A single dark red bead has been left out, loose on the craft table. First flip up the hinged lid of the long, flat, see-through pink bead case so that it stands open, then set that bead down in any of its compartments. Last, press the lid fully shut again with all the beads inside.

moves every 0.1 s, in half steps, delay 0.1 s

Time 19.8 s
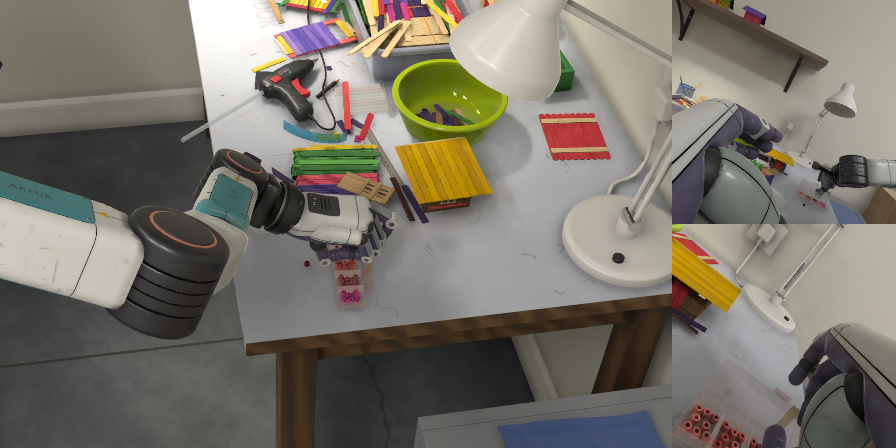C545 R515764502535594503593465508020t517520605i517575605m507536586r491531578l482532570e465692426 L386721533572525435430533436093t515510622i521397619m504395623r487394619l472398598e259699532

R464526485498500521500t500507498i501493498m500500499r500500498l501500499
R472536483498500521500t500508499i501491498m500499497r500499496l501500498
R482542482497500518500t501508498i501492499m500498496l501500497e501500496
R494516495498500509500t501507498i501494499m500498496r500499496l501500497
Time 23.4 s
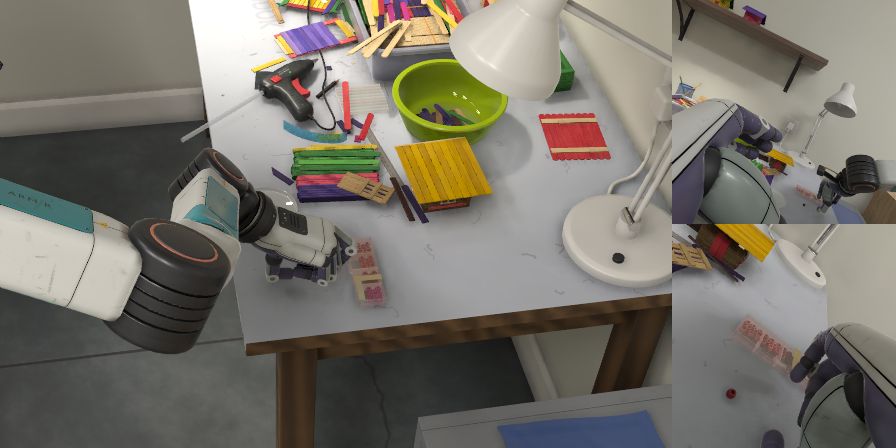C545 R501770499515599501599485508025t516517607i516579605m506536587r491532578l482532570e465691421 L386721533572525435430533436093t515510622i521397619m504395623r487394619l472398598e259699532

R528476510501500481500
R519484507500500487500
R509490503502500491500
hold
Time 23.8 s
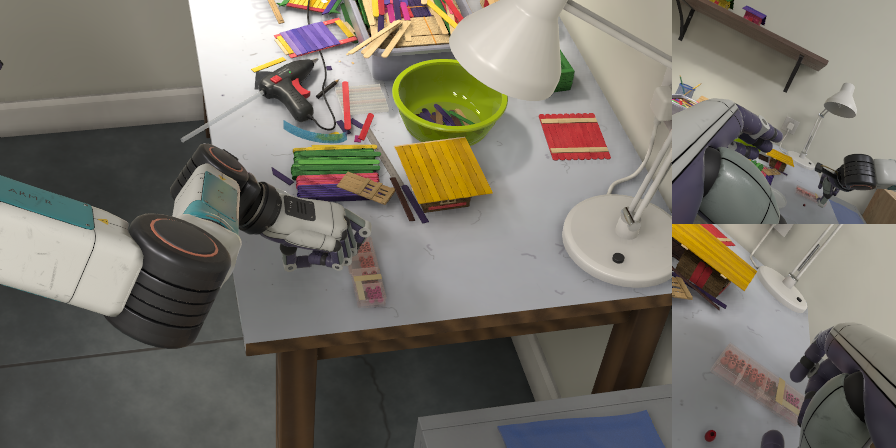C545 R507766501527596502596473508025t516517607i516579605m506536587r491532578l482532570e465691423 L386721533572525435430533436093t515510622i521397619m504395623r487394619l472398598e259699532

R500500500500500500500
hold
hold
R514504504499498504500
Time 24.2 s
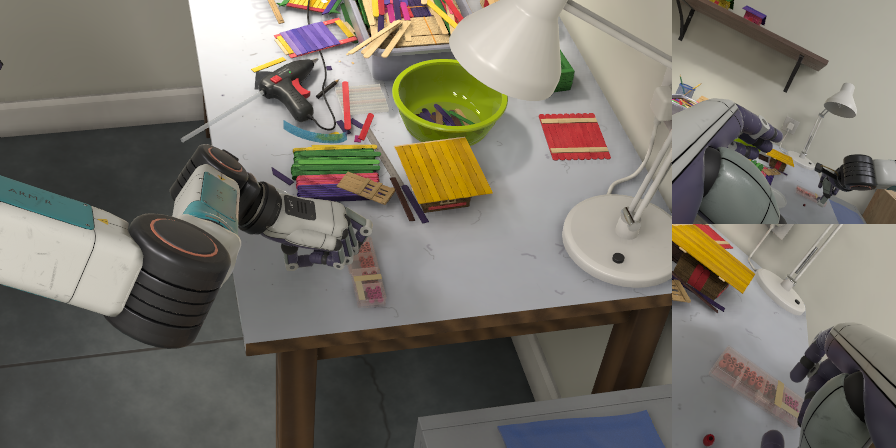C545 R507766501527596502596473508025t516517607i516579605m506536587r491532578l482532570e465691423 L386721533572525435430533436093t515510622i521397619m504395623r487394619l472398598e259699532

R529510508498496509500e503492512
R540516509500494513500e505490515
R542518508498492515500
R533514507500492513500
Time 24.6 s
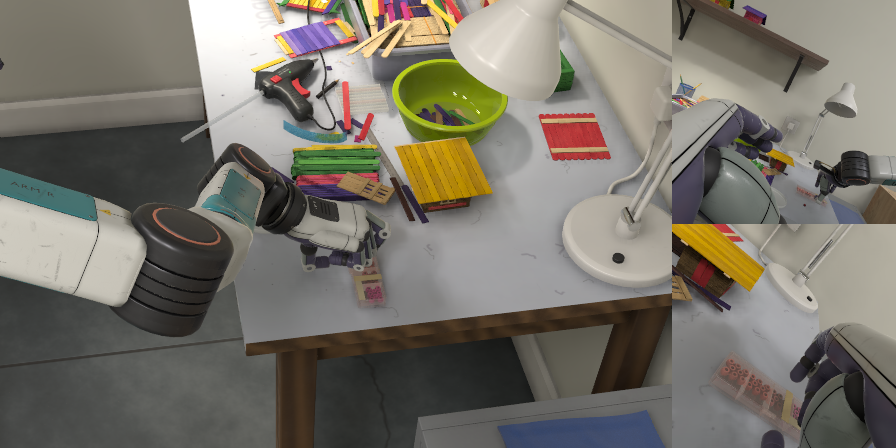C545 R514769503520598502597480512025t516517607i516579605m506536587r491532578l482532570e466690425 L386721533572526435430533436093t515510622i521397619m504395623r487394619l472398598e259699532

R521514506501494510500
R514518504500498506500 L500500500
R508520500499500504500 L500500500
R504522499
